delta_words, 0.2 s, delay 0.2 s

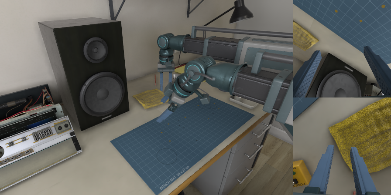R 86 410 809, 1 100 0, -100 1 5, 30. L 47 366 547, -39 82 43, -23 36 -90, 80. Camera 471, -1 50 87, 100 3 0

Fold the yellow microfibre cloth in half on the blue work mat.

R right 6 up 1 near 28 cw 12 L right 0
